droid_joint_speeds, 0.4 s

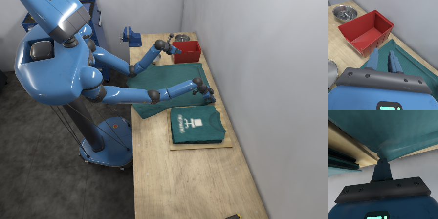R joints 0 58 44 -19 -64 29, 860 -280 919, 60 -30 -74, 44 90 0, 3. L joints -14 43 100 -26 -93 -156, 733 151 1080, 78 26 -58, 36 -93 8, 29. Torso joints 552. Base. Camera 194 -960 1991, 22 54 -81, 94 -34 3

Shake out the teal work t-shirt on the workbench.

[0.05, -0.04, 0.08, -0.04, -0.07, 0.06, 0.94, 0.00, 0.00, 0.00, 0.00, 0.00, 0.00, 0.69, 0.000, -0.022, -0.072, 0.139]
